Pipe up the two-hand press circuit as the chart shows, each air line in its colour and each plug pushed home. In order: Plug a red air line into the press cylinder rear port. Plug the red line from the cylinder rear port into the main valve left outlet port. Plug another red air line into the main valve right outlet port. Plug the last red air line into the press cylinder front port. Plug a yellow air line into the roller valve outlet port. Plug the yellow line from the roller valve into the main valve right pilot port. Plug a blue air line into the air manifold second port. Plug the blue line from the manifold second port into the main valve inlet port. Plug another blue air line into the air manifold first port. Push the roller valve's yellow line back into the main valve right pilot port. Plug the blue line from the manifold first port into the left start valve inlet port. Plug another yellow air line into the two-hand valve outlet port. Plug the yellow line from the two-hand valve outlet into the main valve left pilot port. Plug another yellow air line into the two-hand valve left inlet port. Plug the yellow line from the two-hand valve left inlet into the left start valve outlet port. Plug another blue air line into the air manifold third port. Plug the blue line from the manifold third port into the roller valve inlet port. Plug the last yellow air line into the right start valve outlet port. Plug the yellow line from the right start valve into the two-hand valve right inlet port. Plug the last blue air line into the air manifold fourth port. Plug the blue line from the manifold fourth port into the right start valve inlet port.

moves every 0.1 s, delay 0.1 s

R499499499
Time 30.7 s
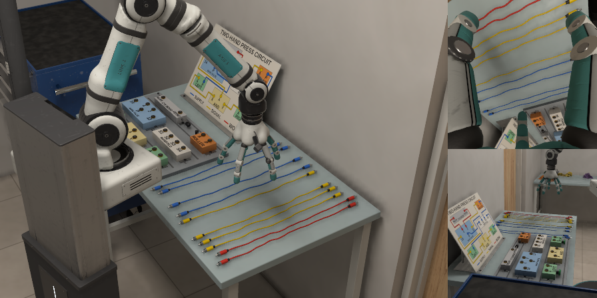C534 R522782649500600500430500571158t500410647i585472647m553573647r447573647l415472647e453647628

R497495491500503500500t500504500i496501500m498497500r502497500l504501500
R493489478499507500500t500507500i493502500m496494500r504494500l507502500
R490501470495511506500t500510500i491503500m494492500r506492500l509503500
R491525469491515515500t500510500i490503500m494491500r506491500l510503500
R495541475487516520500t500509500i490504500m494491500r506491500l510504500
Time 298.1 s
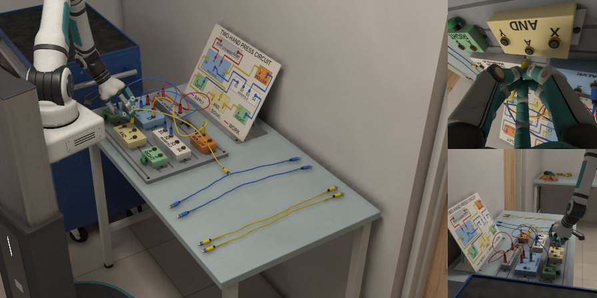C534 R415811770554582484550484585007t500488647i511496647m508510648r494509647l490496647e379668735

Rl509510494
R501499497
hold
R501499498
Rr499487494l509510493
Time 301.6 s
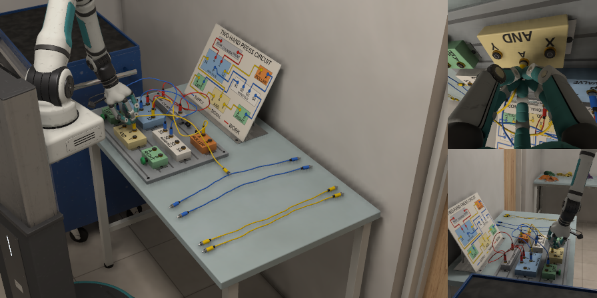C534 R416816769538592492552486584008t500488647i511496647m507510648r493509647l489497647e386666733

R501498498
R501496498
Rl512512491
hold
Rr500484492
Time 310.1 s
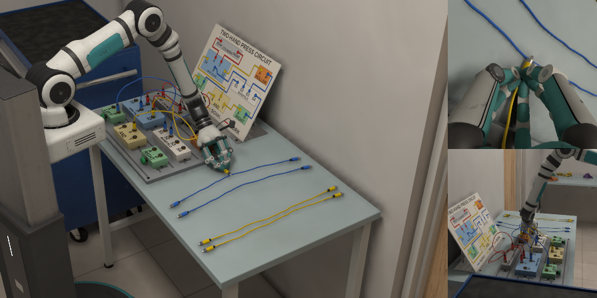C534 R501834722542571444410522462007t500488646i510496646m507509646r495510646l491496646e439698726

R500466499
R499480499t500502500i500500501m499499500r498501501l499501500
Rt500505497i495502497m496495496r502494497l506503496
R500499500i494502496m495494496
Rt500506497i493503496r504493496l508504496
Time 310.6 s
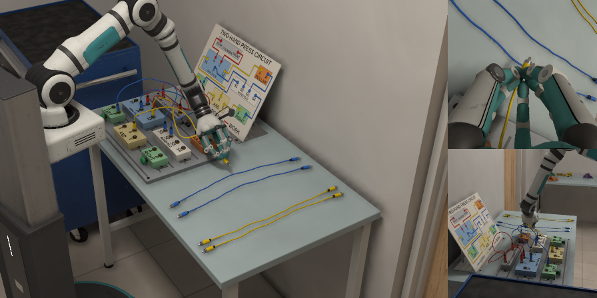C534 R501824722542571443410522461007t500488647i510497646m507509646r494510646l490496646e436691724

R500499499
Ri494502497
hold
R500491500t500501500i501500501m500500501r498500501l499501500
R499473500502500498500t500503498i497501498m497497498r501496498l504502497
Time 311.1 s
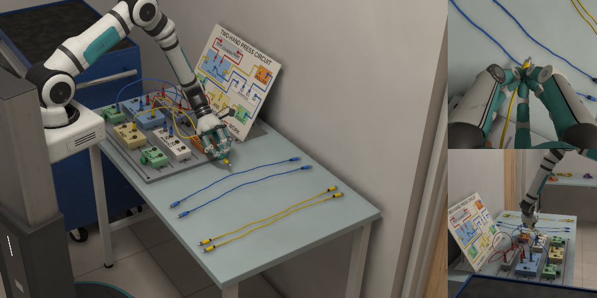C534 R501824722542571443410522461007t500489647i509497646m507509646r494510646l490496646e436690724

R498456500505502495500t500506497i493502496m495493496r503493496l508503496
R497444500509507490500t500502500i499500500m499498500r501497500l502501500
R495439503512511486500t500501500l501501500
R491438508515513485500m499499500r500497500
R484443516516513484500r501496499l502502499
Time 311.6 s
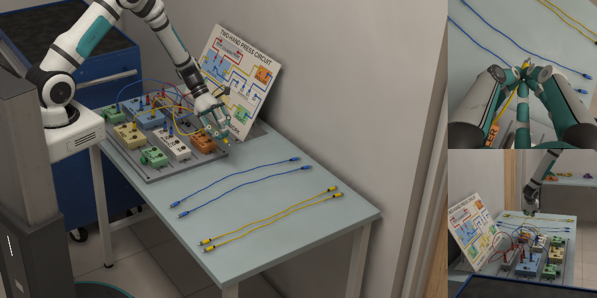C534 R500796724548572450413543477009t500488648i511496647m507510648r493511648l489495648e422667714

R474453527517512485500
R466463536518510487500r501495499l503503498
R462469541518509488500r502495498l504503498
R461473542519509488500l504503497
R461474542521509489500r502495497l504504497
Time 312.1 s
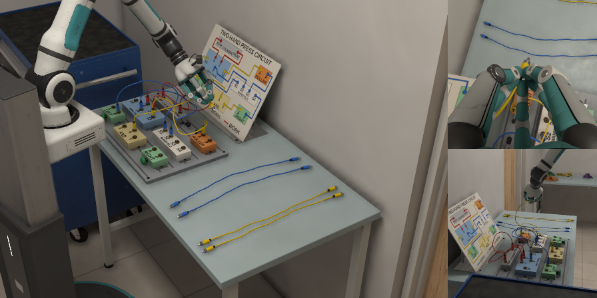C534 R483774742559572464426566513008t500488648i511496647m507510648r493510648l489495648e402654709

R461474542523510490500l504504497
R461474542525511492500r502495497l505505497
R461474542526512493500r502495497
R461473542526512494500
R461474543527512496500r502494496l505505496
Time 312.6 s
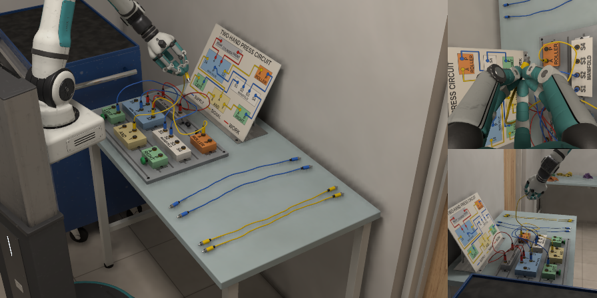C534 R462759767567573484446562557008t500488648i511496647m507510648r494509647l489495647e388648704

R461476543527513498500
R461484543526513499500l505506496
R460499544523513501500
R461514544520514503500
R464528541517515504500r501493496l506506496
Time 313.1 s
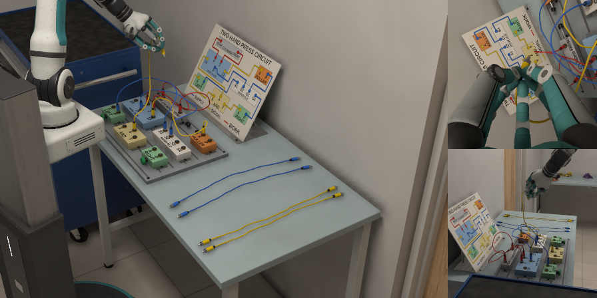C534 R439753792567574502467528590008t500488648i511496647m507510648r494510647l489496647e382650710

R467537538515515504500
R468540537515515503500
R468541535514515503500r501492497l506506496
R469543533514515503500
R473547529513515503500l507507496
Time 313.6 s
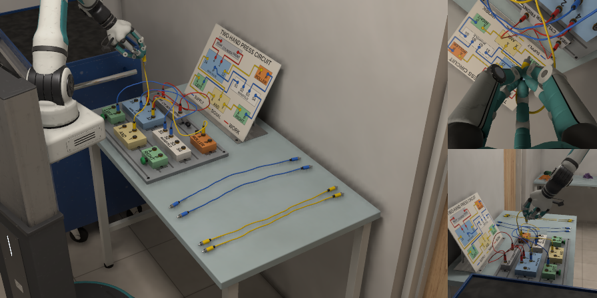C534 R421774814564577503495500600008t500488647i511496647m507510648r494510647l489496647e377665733

R480553522511516503500
R487555514509515503500
R493552507507513502500r501491496
R496544503504510501500l507507495
R498535501501506500500
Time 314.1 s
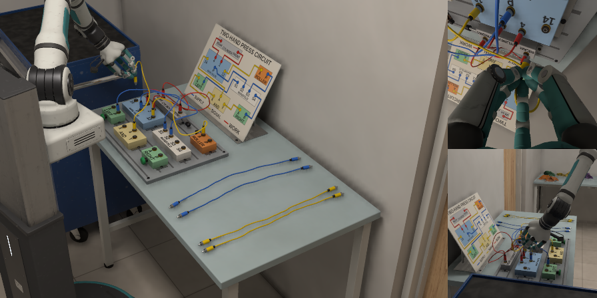C534 R412803824561579499523484596007t500488648i511496647m508510648r494509647l490496647e375686750

R499524500
R499510500r501491496
hold
R500498498l508507495
Rr501490496l508508494
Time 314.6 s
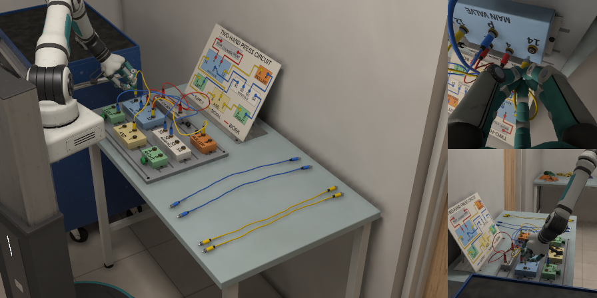C534 R411811824562579497526483595007t500488648i511496647m508510648r494509647l490496647e374691752

hold
hold
R499502497502499502500
R498505496504497504500r500490495
R502506498
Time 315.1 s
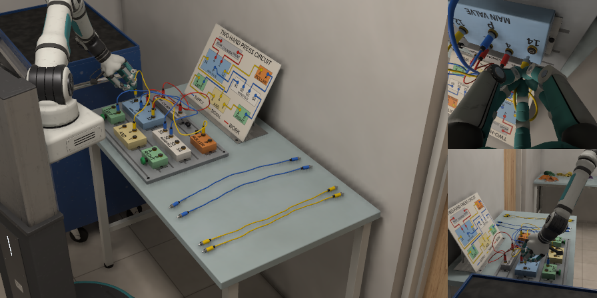C534 R411813824560580499526482595007t500488648i511496647m508510648r494509647l490496647e375690751

R505506500
R503506500
R500504499
hold
Rl508509494
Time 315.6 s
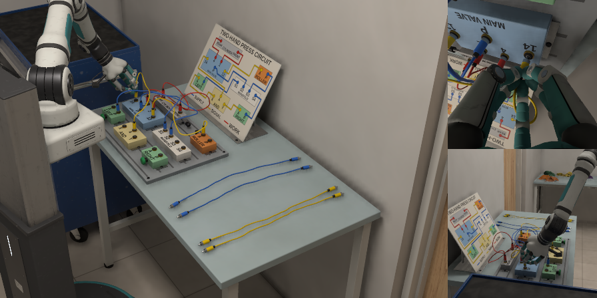C534 R412815825559581501524481595007t500488647i511496647m508510648r494509647l490496647e376691752

Rr500489495l509509493
hold
hold
R501501497500500507500
R501500496500500514500
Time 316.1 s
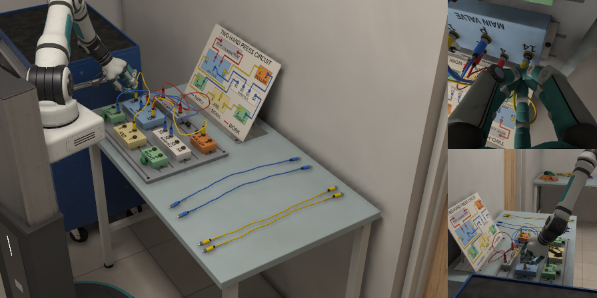C534 R412815825558582501525481595007t500488647i511496647m507510648r494509647l489496647e377691752

R502500496500500517500
R502501497500500516500
R501503497500500510500l510509493
R499506497
R498509497r501488494
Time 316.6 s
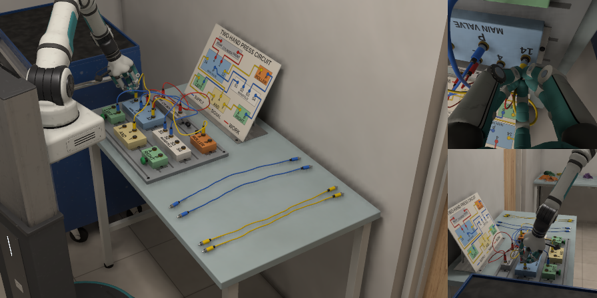C534 R412815824538592502528487595007t500488647i511496647m507510648r494509647l489496647e382687749

R499510497499500501500
R500511496
R500509497
Rl510510493
R500508497
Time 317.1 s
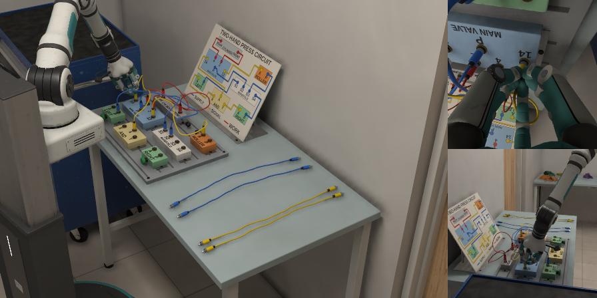C534 R412817824538592501528487595007t500488647i511496647m507510648r494509646l490496646e382688750

R501504497r501487495l511510493
R501500497
R501498498
R501496498r500487494
hold
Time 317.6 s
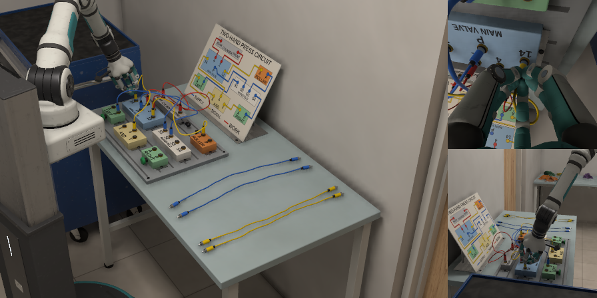C534 R412816824537593501528488595007t500488648i511496647m508510648r494508647l490496647e383687750

hold
hold
R500499499t500499499i502500499m500501498r497490494l507509493
R500500499t500495499i505498499m502504498r495494494l502508493
Rt500492499i508497500m504507499r492498495l497507494
Rt500491500i509497501m505508500r490501496l494505495
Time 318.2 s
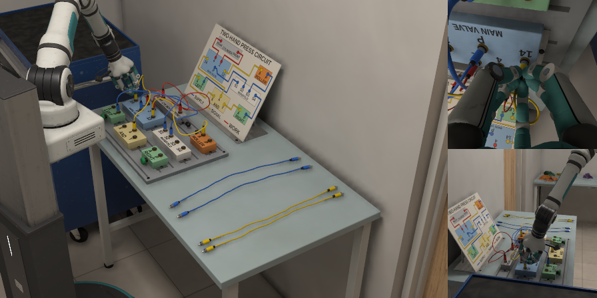C534 R412816824537593501528488595013t500484647i514495646m509512646r493510645l489497645e383687750

R499498499i507498500r489502497l493504496
Ri504499500r491502498l494503497
R498497498m501501500r492503500l495503499
R498497498r494503501l496502501
R497498499r496502502l497500502
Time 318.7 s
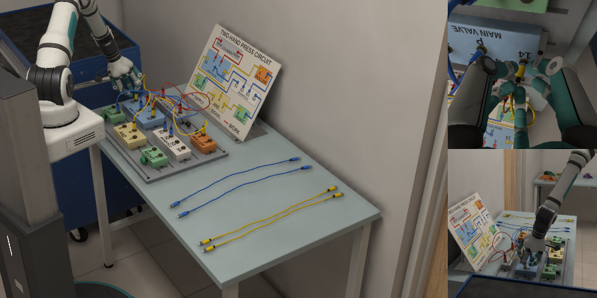C534 R411816824537593501528488595028t500478647i521493647m513518647r484515642l480498642e382687750

R496499499r497502503l497499503
Rr499502503l498498503
Rr501502503l500496503
Rr504501502l501496502
Rr505500501
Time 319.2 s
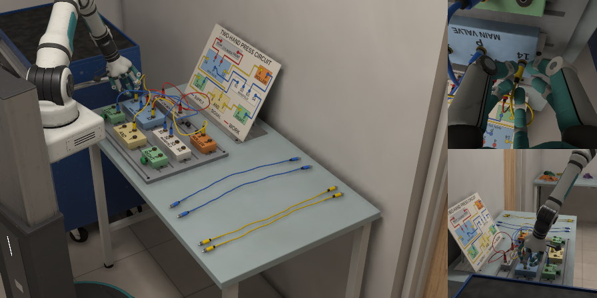C534 R410816824537593501528488595031t500478647i521493647m513518647r483518647l478494646e382687750

Rr504500500
hold
hold
R501480498502501500500
R502460497504501500500
R504446495506503502500
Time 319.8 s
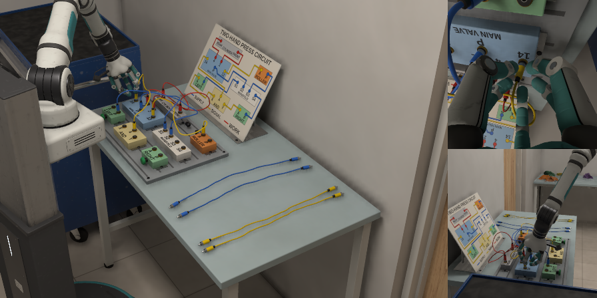C534 R411811824537593502529486595029t500478647i521493647m513518647r486518647l478493647e382681746

R508443491507506504500
R521449482507511506500
R535462471506515508500
R545478464504518509500
R549491461502519509500
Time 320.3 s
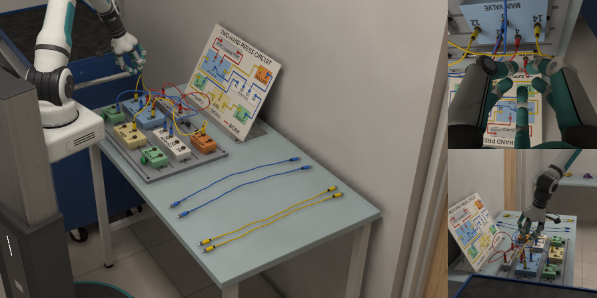C534 R422786815529595508548478585029t500478647i521493647m513518647r486518647l478493647e389663729

R550498459502520509500
R550499458503522509500
R550499458504523509500
R551499459505523509500
R551499458506523508500
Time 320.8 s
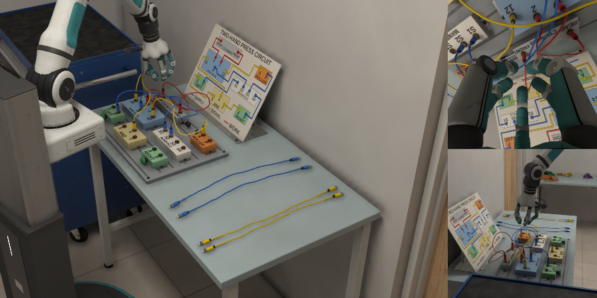C534 R449785792513599506581486557029t500478647i521493647m513518647r486518647l478493647e404659718

R550499458507524507500
R550499458508525506500
R550499458509524506500
R549499457509524505500
R549500457509524504500
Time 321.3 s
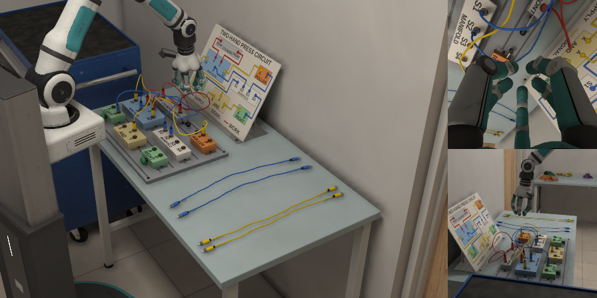C534 R477785770505598517599493512029t500478647i521493647m513518647r486518647l478493647e416658706

R549500458510524503500
R550499458510524502500
R549499458510523501500
R549501458510522501500
R548505459509522501500
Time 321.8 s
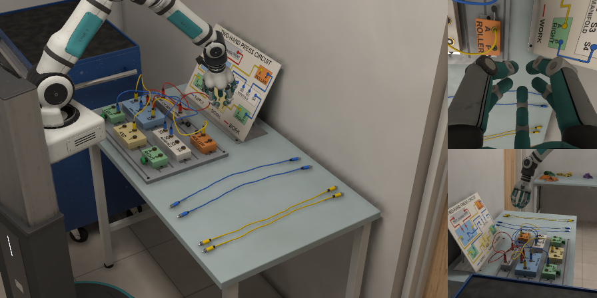C534 R505785748511594532594501467029t500478647i521493647m513518647r486518647l478493647e428661694

R547509459509521500500
R546515460509520500500
R546520461508519500500
R544524463508518499500
R543526463508518499500
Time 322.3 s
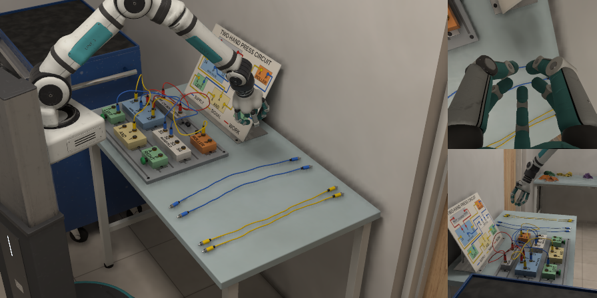C534 R532793726523588541575511434029t500478647i521493647m513518647r486518647l478493647e443673684

R543527463507517498500
R543527463507516497500
R543527464507516496500
R543526464506515496500
R543526465506514495500
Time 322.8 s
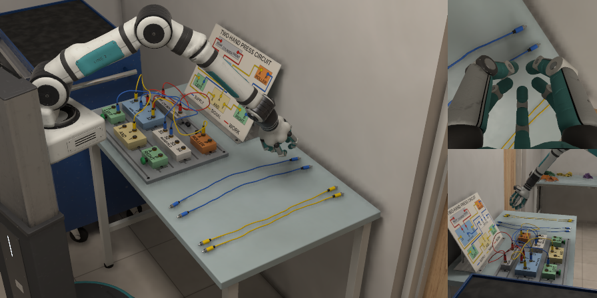C534 R557809705540581543551519416029t500478647i521493647m513518647r486518647l478493647e456693674

R542526466505513494500
R537524469504511493500
R532519474504509493500
R526515479502506494500
R520511485500504495500
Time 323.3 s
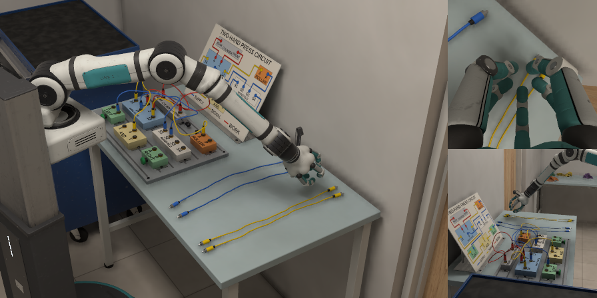C534 R578822688556573540535523409029t500478647i521493647m513518647r486518647l478493647e463715667

R510505492
R502501499
R499499501500500499500
hold
hold
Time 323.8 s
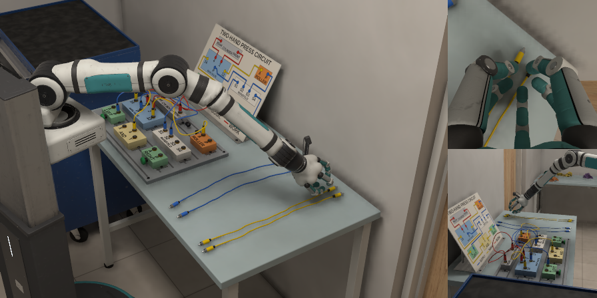C534 R583824684559571539534522408029t500478647i521493647m513518647r486518647l478493647e464719666

hold
hold
R498498502
R497498502
hold
R498498500
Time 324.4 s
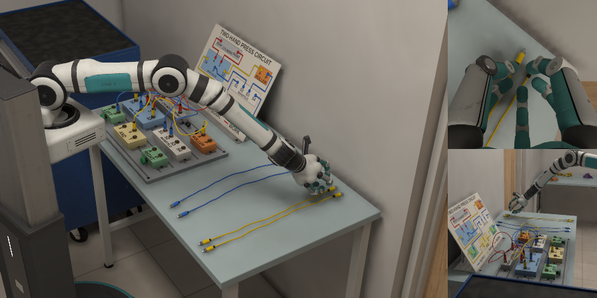C534 R582824685559571539534522408029t500478647i521493647m513518647r486518647l478493647e464718666

hold
hold
R504504504
R509511508
R511514510
R511512508
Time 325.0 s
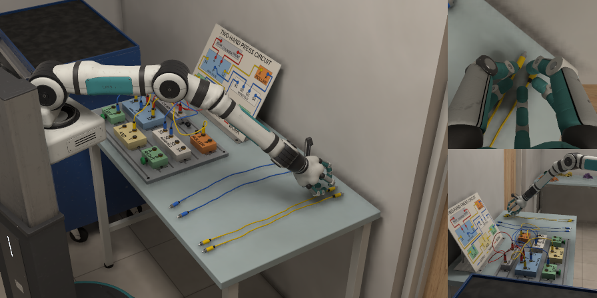C534 R586829688559571539534522408029t500478647i521493647m513518647r486518647l478493647e464727668

R509512507
R506511505
R504509503
R502506502
hold
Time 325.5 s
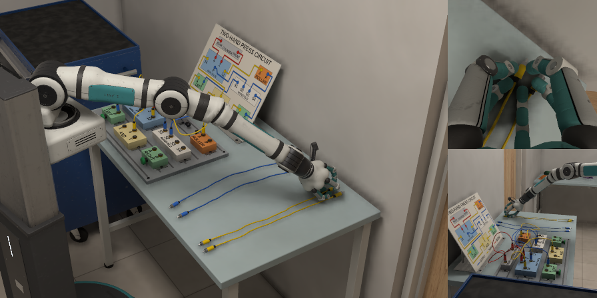C534 R590834690559571539534522408028t500478647i521493647m513518647r488518646l480493646e464739669

hold
hold
hold
R498502500t500501500i499500500
R497503500t500505500i496501500m498497500r500497501l502501501
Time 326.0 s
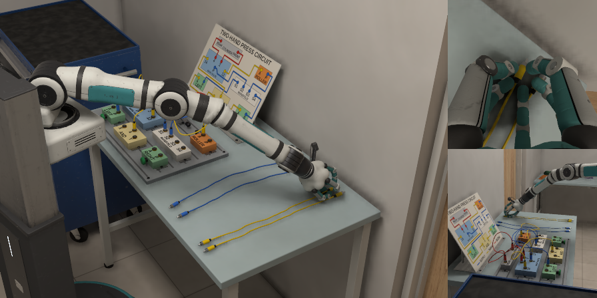C534 R590834690559571538534521408027t500478647i521493647m513518647r489518646l481493646e464739669

R497504499t500508500i493502500m495494500r502495501l505502501
R497504499t500511500i490503500m494491500r504492501l507503501
R497503499t500506500i495502500m497496500r501496501l502502501
R496502499t500505500i495502500m497495500r501496501l503503501
R496502499t500504498i495502498m497496498r500496499l502503499
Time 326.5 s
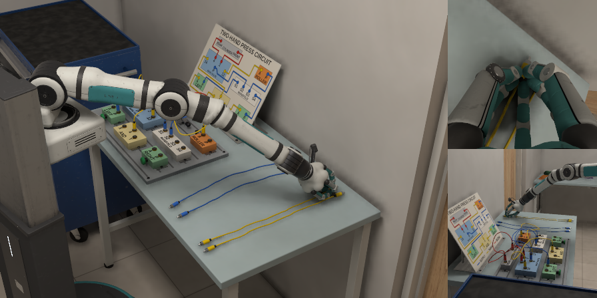C534 R589835690560570539534522408011t500487647i513496647m509511647r495511646l489494646e464739669

Rt500507496i491503495m494492495r503492496l506504496
R497502499t500508496i491503495m493492495l507504496
Rt500501500i499500500m498498500r498498501l500502501
Rt500501500r498498501l500503502
hold
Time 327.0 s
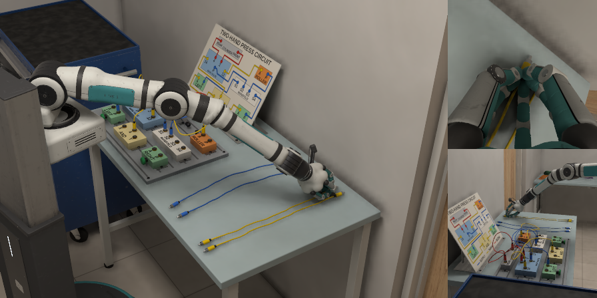C534 R589835690560570539534522408008t500488648i511496647m508510648r495510647l490495646e464739669

R498496500r498497500
R498489500r497496500l500504500
R498474500
R498462500r499495498
R498472500r500494498l503504498
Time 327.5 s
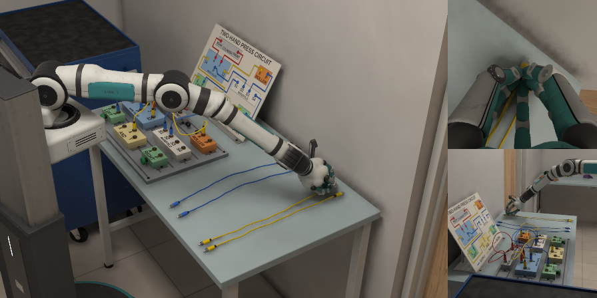C534 R589826690560570539534522408009t500488648i511496647m507510648r493511648l488496648e465728669

Rr500494497l504504498
R499499500l504504497
Rr500493497
Rr500493497l505504497
Rr501492496l505505496
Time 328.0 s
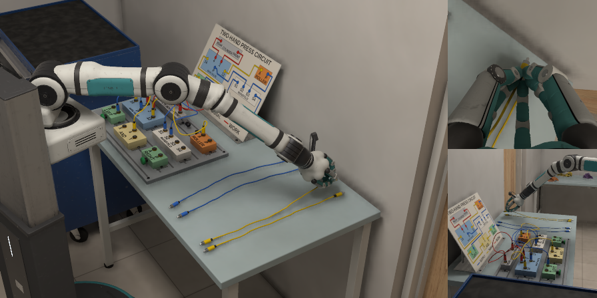C534 R589824690559571539534522408008t500488647i511496647m507509648r493510648l488496648e464726669

R498498499
hold
Rr501492496l506505496
hold
Rr501491496l506506496
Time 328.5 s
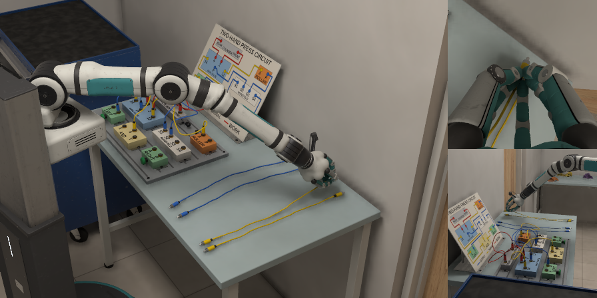C534 R589824689559571539534522408008t500488647i511496647m508509648r494510647l489496647e464726668

hold
R493490497500500501500
R484476492500501504500l507506496
R475462487500501506500r501491495
R468454484499500506500l507507496
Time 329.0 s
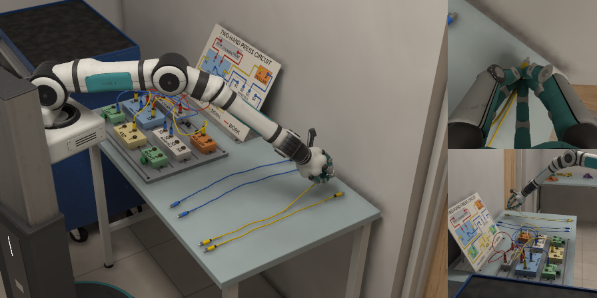C534 R583815686556573538532524408007t500488647i511496647m508509648r494509647l489496647e463712667

R464450481498500506500r501490495l507507495
R463448481498500506500l507507495
R463448482499500505500
R463448481498500504500
R463448481497500503500r501490495
